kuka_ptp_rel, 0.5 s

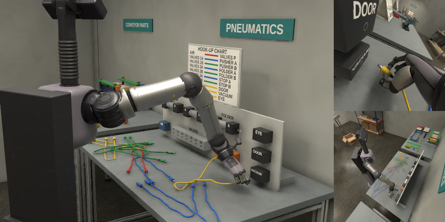R joints 121 45 -1 86 87 55 -4, 418 -524 880, 29 -27 -92, -70 -72 -1, 4, tips 18 26 90, 18 48 92, 6 38 53, -8 36 47. Torso joints 825. Base. Camera -932 -947 1488, 85 48 -23, 50 -87 1

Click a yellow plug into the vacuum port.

PTP_REL {A1 -6.03, A2 -3.08, A3 5.66, A4 -6.34, A5 11.44, A6 10.24, A7 10.26}
GRIP(0.0)
